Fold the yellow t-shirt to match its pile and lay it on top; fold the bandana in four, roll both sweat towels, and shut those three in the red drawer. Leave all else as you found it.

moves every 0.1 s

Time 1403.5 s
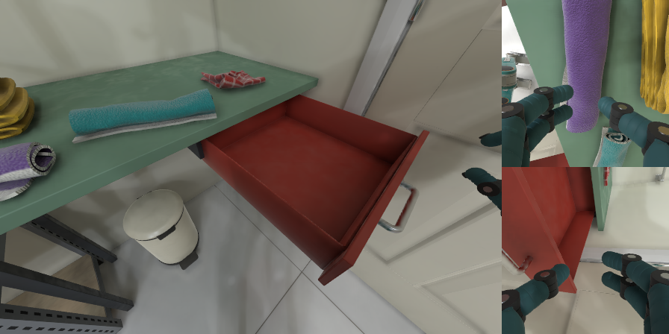C546 R577538289470527592492404526032t500475645i512525647m488524647e630472278 L403512277495600508452491587025t500522645i512480646m488480647e380431206 E482545

B499525490
B499522491
B499515494
B499506497
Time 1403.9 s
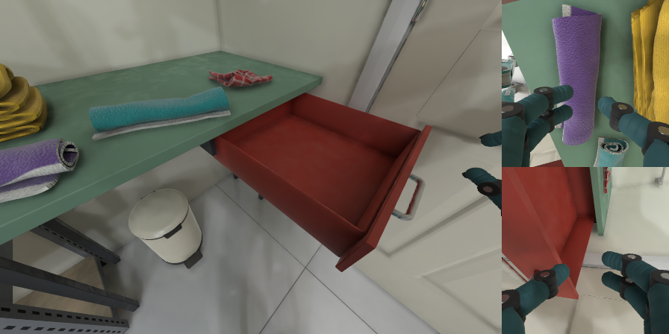C545 R577537289471527592491404526032t500475645i512525647m488524647e632472278 L403512277496600508452491587025t500522645i512480646m488480647e381431207 E482545

hold
hold
hold
hold
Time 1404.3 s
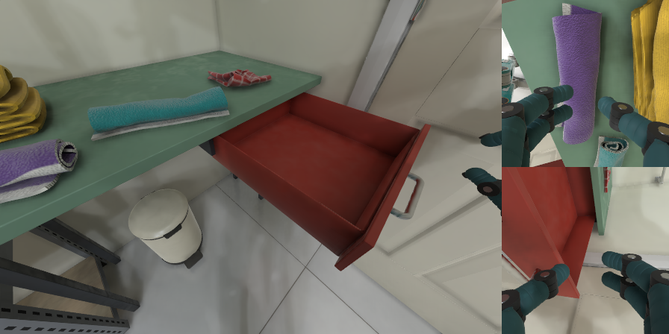C546 R577537289471527592492404526032t500475645i512525647m488524647e631472278 L403512277495600508452491587025t500522645i512480646m488480647e380431207 E482545

hold
hold
hold
R509500515e511479487
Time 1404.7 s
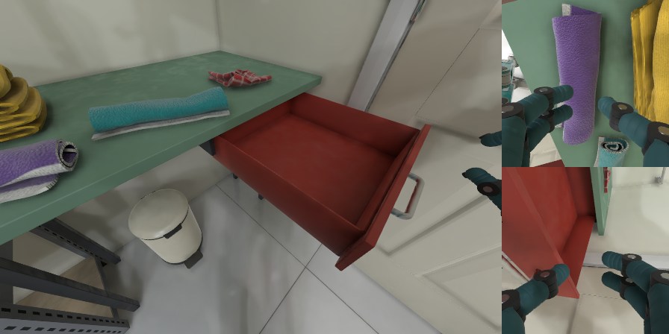C546 R578537290470527592492404526032t500475645i512525647m488524647e631472278 L403512277495600508452491587025t500522645i512480646m488480647e380431207 E482545

R516499531501499500500e519463473
R510498539501498501500e515468474
R497498539500498500500e508481485
R485497538498499499500e503491494
